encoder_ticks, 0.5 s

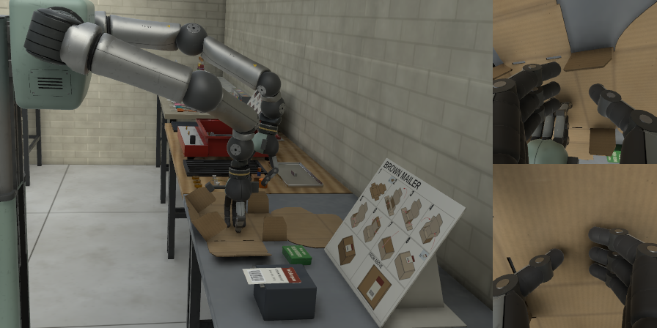R joints 73 8 -103 66 -68 -10 58, 544 -31 818, 1 0 -100, -1 100 0, 27, tips 0 -21 142, 23 23 144, 0 23 144, -23 23 145. L joints 91 5 -130 48 -62 37 -57, 625 119 916, -18 -8 -98, 95 -28 -15, 31, tips 0 25 145, 23 -24 147, 0 -24 146, -23 -24 146. Torso joints 828. Base. Camera 252 -1653 1415, 18 95 -24, 98 -17 5
2877,2138,872,2798,1270,1938,2704,27,0,-21,142,23,23,144,0,23,144,-23,23,145,3088,2100,569,2599,1338,2472,1397,31,0,25,145,23,-24,147,0,-24,146,-23,-24,146,828,0,0,2048

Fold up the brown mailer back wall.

2859,2127,856,2770,1283,1934,2693,39,0,-29,145,23,28,147,0,28,146,-23,28,147,3107,2131,603,2707,1354,2313,815,32,0,25,145,23,-24,147,0,-24,146,-23,-23,146,829,0,0,2048
